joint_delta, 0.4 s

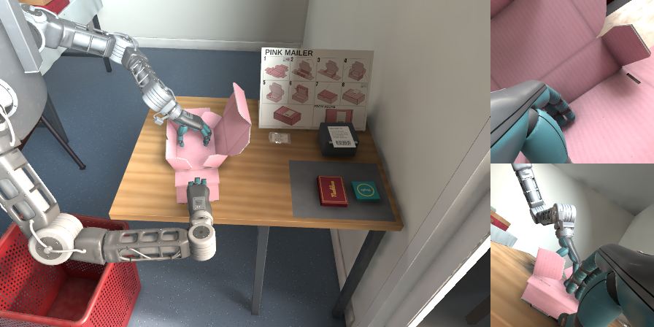R joints 16 27 -2 72 109 -93 -91, 496 -237 27, 5 71 -70, 5 70 72, 28, tips 15 26 124, 21 70 125, 4 69 125, -12 70 122. L joints 56 29 -81 105 24 -78 74, 518 23 17, 1 -1 -100, -100 7 -1, 69, tips 14 -2 124, 21 -87 125, 4 -86 125, -12 -89 122. Torso joints 297. Base. Camera 489 -960 861, 16 70 -70, 98 -20 2

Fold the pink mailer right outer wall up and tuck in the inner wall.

R493491496516495511507504t499496501i500500500m500499501r500500500 L487506487500480509510498t501496501i500500501m500498501r500500500 T499 B500500500
